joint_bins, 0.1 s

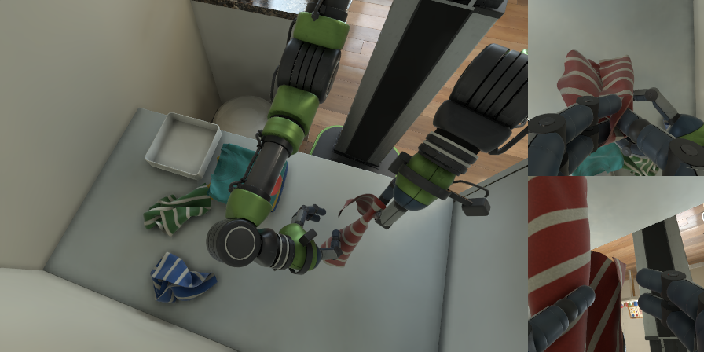R joints -2 36 55 60 -104 144, 553 -68 232, -69 33 -64, -42 -91 0, 34, tips 0 -26 145, 12 25 146, -12 25 146. L joints -30 14 125 -13 -88 -168, 527 2 363, 20 -5 -98, 95 -22 21, 0, tips 0 6 146, 12 -4 146, -12 -3 147. Torso joints 768. Base. Camera 709 -109 831, -32 -20 -93, -43 90 -5

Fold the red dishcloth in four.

128 123 134 128 130 130 72 128 128 128 128 128 128 128 128 128 128 128 128 128 128 128 0 128 128 128 128 128 128 128 128 128 128 128 128 128
